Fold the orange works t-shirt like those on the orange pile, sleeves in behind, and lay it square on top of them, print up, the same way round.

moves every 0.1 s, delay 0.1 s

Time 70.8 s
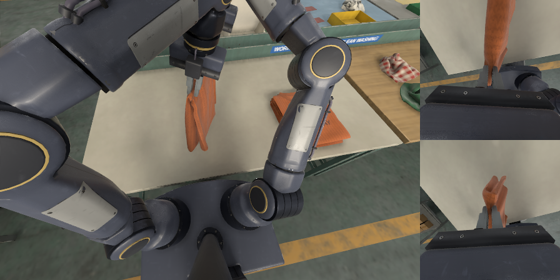C561 R499574378480598505596521479007e558551324 L488574328480598504596520479008e450528267

hold
hold
hold
hold
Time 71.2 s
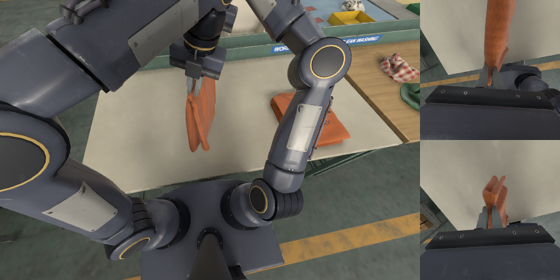C561 R499574378480598505596521479007e558551324 L488574328480598504596520480008e450528267

hold
hold
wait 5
R501497499500501500500 L498499500501502501500
R501496499500503501500 L496498501501504501500
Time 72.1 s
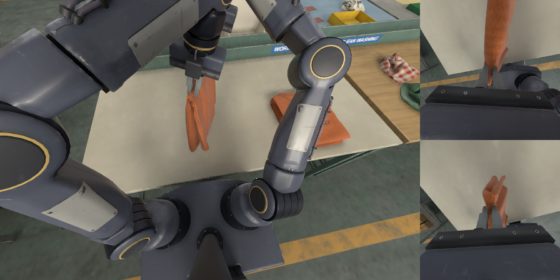C561 R499574378480598505596521479007e558551324 L488574328480598504596521479008e449528267

R502495499500504502500 L495496501501505501500
R503495500500505502500 L493495502501506502500
R503494501500507502500 L491494504501507502500
R503494502501508502500 L490494506501508502500
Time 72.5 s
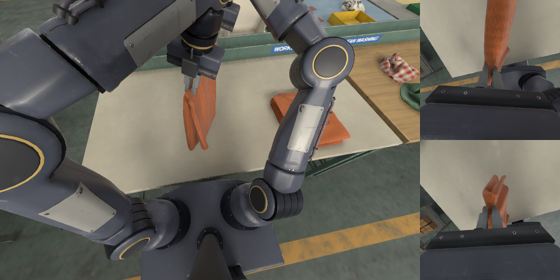C561 R500572378478597506593523473007e559551323 L486572330478597507593523472008e448528267

R504494502501509502500 L489494508501509503500
R505493502501511502500e505500498 L487493510501511503500
R505492503501512503500 L486493512501512503500
R505492504502512503500 L486493513501512503500
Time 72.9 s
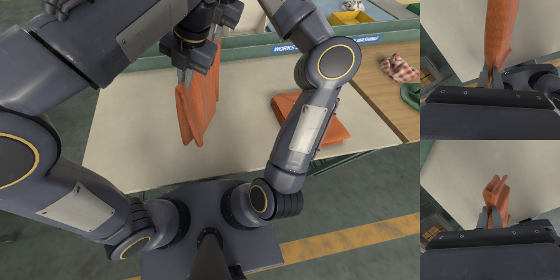C561 R502570380476596511587527459007e562550321 L481569334476596512587527459008e446528267

R505493504502512502500 L486493514502512503500
R504495504502512502500 L486494516502513503500
R504495505502513502500 L486495518502513502500
R504495506501513502500 L487496518502513502500
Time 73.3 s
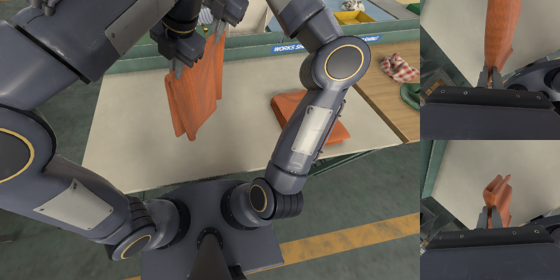C561 R505567382475595518577531445007e564548319 L475567341475595518577531444008e445529269

R503496506501512502500 L487496519502512502500
R502496506502512502500 L487496520502512502500
R502496507502512502500 L487497522502512502500
R502496507502511502500 L488497523502512502500
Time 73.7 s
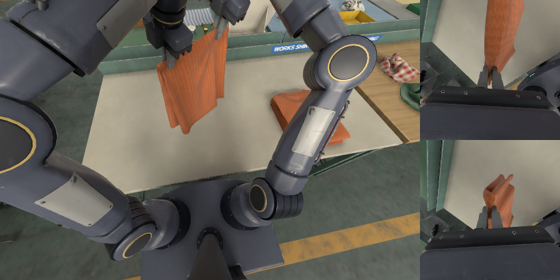C561 R506566386476594525565534432007e563547317 L469566350476594525564535432008e443529271

R502496508502511501500 L489497524502512502500
R502497508502511501500 L489497524502511501500
R500498508502511501500 L489498523502511501500
R500498508502511501500 L490498524502511501500
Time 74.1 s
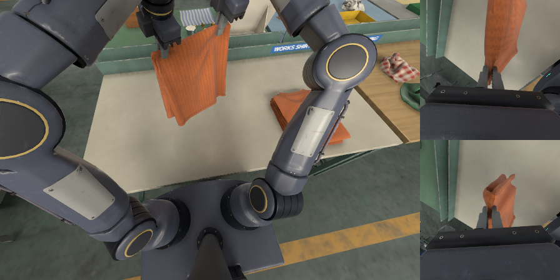C561 R507565390479593531552537423007e562546317 L465565361479593531551538423008e442531276

R500498509502510501500 L491498524502510501500
R500499509501510501500 L492499525502510501500
R499499510501510501500 L492499525501510501500
R498499510501509500500 L492499525501510500500
